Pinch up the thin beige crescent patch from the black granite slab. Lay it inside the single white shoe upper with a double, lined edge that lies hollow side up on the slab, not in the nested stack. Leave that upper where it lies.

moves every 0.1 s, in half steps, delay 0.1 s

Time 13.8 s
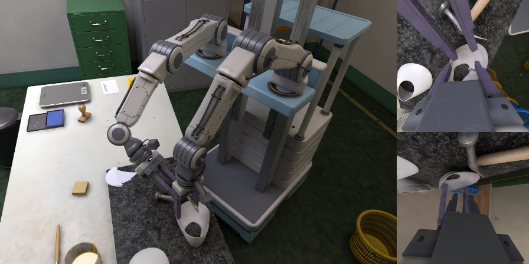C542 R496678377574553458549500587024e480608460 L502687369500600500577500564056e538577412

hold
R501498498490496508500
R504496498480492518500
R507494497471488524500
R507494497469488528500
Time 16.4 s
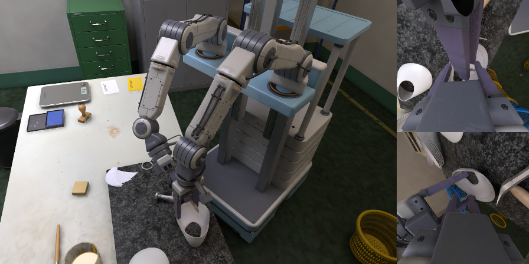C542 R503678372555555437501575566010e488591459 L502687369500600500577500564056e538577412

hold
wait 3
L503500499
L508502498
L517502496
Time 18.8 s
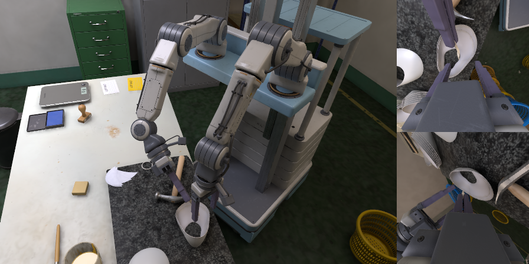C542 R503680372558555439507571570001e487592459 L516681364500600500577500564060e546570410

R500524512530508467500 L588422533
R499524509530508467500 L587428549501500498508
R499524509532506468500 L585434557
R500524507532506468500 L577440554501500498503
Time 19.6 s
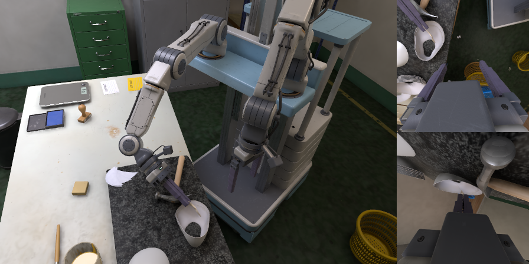C542 R503688375574548453535532588001e482615458 L541659377500600500577500564080e565545425

R501526503508502491500
R499522502
R500514500
hold
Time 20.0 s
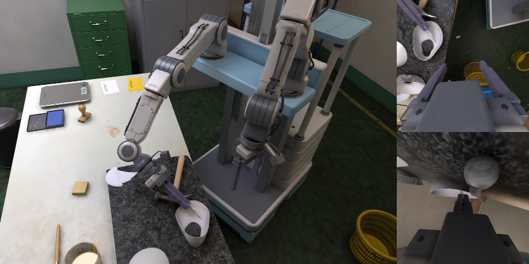C542 R503692375576547454537527589001e482622459 L542659377500600500577500564080e565545425

hold
hold
R500500500500500500513
hold
hold
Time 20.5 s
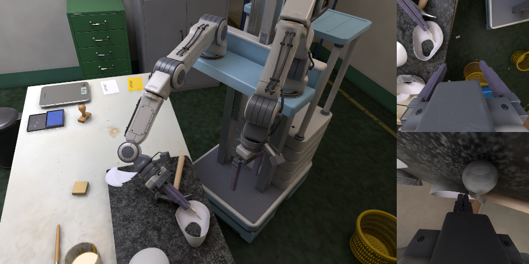C542 R503693375576547454537527589014e482622459 L542659377500600500577500564080e565545425

hold
hold
hold
R499498502
R495492504
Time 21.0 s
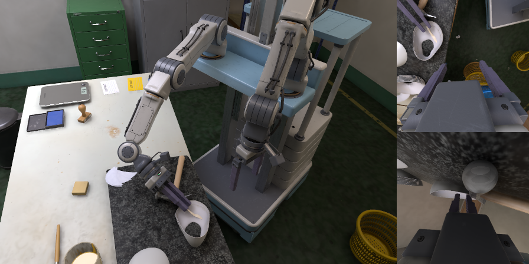C542 R503693375576547454537527589014e482622459 L542659377500600500577500564080e565545425

R489482507
R481468512
R476452516500500500528
R475430522
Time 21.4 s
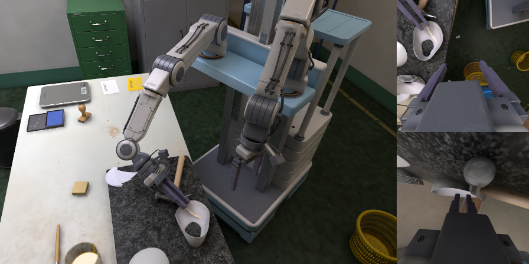C542 R501689377576547454537527589014e480616459 L542659377500600500577500564080e565545425

R475412525500500500540
R480406525500500500527
R484412523500500500524
R489432519
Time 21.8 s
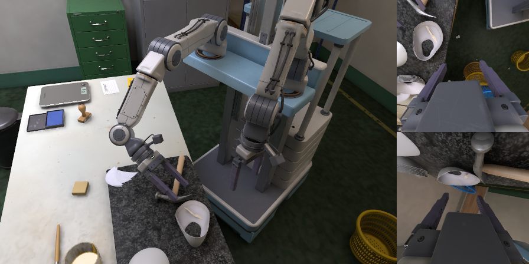C542 R497675381575547454537528589080e478600462 L542659377500600500577500564080e565545425

R492452514
R495474509
hold
R499496502
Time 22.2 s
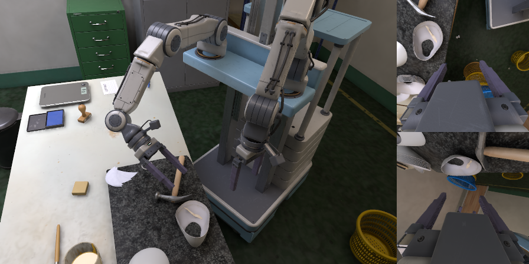C542 R495667383575547454537528589080e478594463 L542659377500600500577500564080e565545425

hold
hold
hold
hold
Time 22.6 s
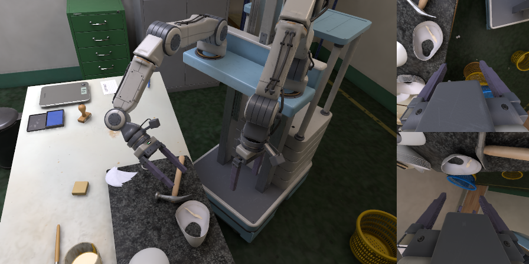C542 R495667383575547454537527589080e478594463 L542659377500600500577500564080e565545425

hold
hold
hold
hold
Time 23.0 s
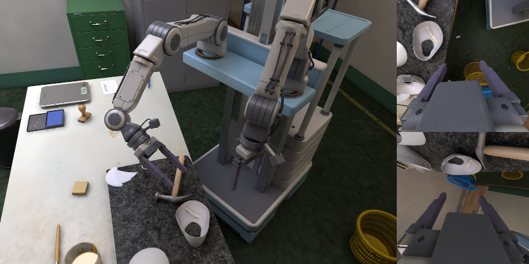C542 R495667383575547454537527589080e478594463 L542659377500600500577500564080e565545425

done
